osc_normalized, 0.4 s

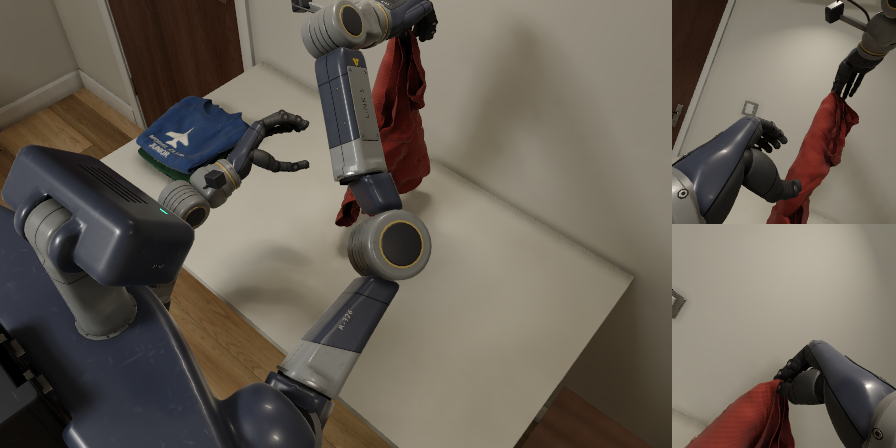R 680 101 1324, 56 4 -83, 83 7 56, 0, tips 15 40 126, 22 52 126, 5 52 126, -13 47 122, -27 49 109. L 495 175 1140, 81 -52 -26, -57 -61 -55, 58, tips 15 -11 124, 21 -83 125, 4 -83 125, -13 -83 122, -27 -86 109. Base. Camera -44 -444 1897, 46 45 -77, 70 -71 0

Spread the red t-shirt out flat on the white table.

[0.000, -0.001, -0.003, 0.000, 0.000, 0.000, 1.00, 0.000, 0.000, 0.000, 0.000, 0.000, 0.000, 0.000, 0.000, 0.000, 0.000, 0.000, 0.000, 0.000, 0.000, 0.000, 0.000, 0.000, 0.000, 0.000, 0.000, 0.000, -0.20, 0.000, 0.000, 0.000, 0.000, 0.000, 0.000, 0.000, 0.000, 0.000, 0.000, 0.000, 0.000, 0.000, 0.000, 0.000, 0.000, 0.000, 0.000]
